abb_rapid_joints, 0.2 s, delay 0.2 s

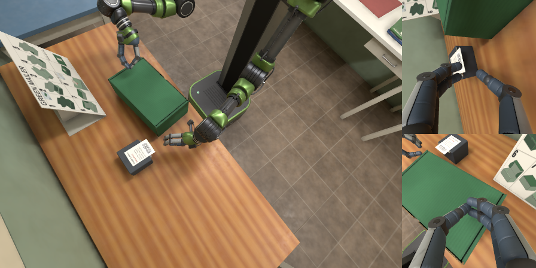R joints 5 25 86 61 -114 46, 655 -111 198, 44 50 -74, 74 -67 -1, 0, tips 0 -4 145, 12 5 146, -12 4 146. L joints 15 21 80 14 -89 -49, 701 268 107, 69 -49 -53, -44 30 -85, 26, tips 0 22 146, 12 -21 147, -12 -21 147. Torso joints 635. Base. Camera 808 483 934, -28 -19 -94, -79 60 12
T_ROB_R: MoveAbsJ [5.4,25.5,86.1,60.7,-114.0,46.2], vmax, fine, tool0;
T_ROB_R: g_MoveTo 0.0;
T_ROB_R: Set_thumb [0.0,-4.3,144.8];
T_ROB_R: Set_index [11.5,4.6,146.1];
T_ROB_R: Set_middle [-11.5,4.3,146.0];
T_ROB_L: MoveAbsJ [15.4,20.9,79.9,14.0,-89.2,-49.1], vmax, fine, tool0;
T_ROB_L: g_MoveTo 25.7;
T_ROB_L: Set_thumb [0.0,22.0,145.7];
T_ROB_L: Set_index [11.5,-20.9,147.0];
T_ROB_L: Set_middle [-11.5,-20.8,147.0];
Set_torso [634.9];
Set_base [0.0,0.0,0.0];

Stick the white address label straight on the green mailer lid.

T_ROB_R: Set_thumb [0.0,-3.3,144.8];
T_ROB_R: Set_index [11.5,3.4,145.8];
T_ROB_R: Set_middle [-11.5,2.8,145.6];
T_ROB_L: MoveAbsJ [15.9,18.8,77.7,19.4,-79.2,-50.2], vmax, fine, tool0;
T_ROB_L: g_MoveTo 22.5;
T_ROB_L: Set_thumb [0.0,19.9,144.7];
T_ROB_L: Set_index [11.5,-18.9,146.0];
T_ROB_L: Set_middle [-11.5,-18.7,146.0];
Set_base [0.1,0.0,0.0];
